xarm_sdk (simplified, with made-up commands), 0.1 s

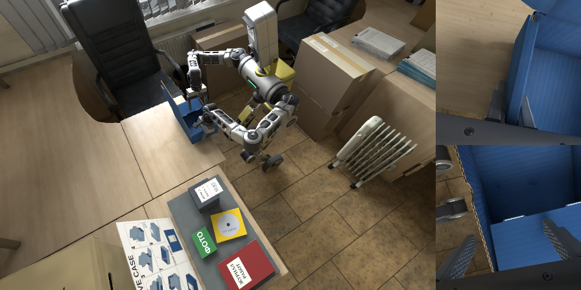R 384 -164 826, 11 13 -99, 99 -1 11, 97. L 463 25 772, 33 0 -94, -2 -100 0, 9. Base. Camera 715 689 1806, -25 -47 -85, -86 52 -4
right.set_servo_cartesian([384.5, -164.0, 825.8, 173.6, -7.4, 90.1])
right.set_gripper_position(746)
left.set_servo_cartesian([463.3, 24.9, 772.3, -179.8, -19.4, -1.2])
left.set_gripper_position(71)
base.move(0.0, 0.0, 0.0)

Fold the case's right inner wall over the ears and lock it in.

right.set_servo_cartesian([370.5, -183.0, 801.3, 168.7, -2.7, 101.6])
right.set_gripper_position(745)
left.set_servo_cartesian([463.3, 24.5, 768.2, -179.7, -20.0, -1.5])
left.set_gripper_position(49)
base.move(0.0, -0.1, 0.0)
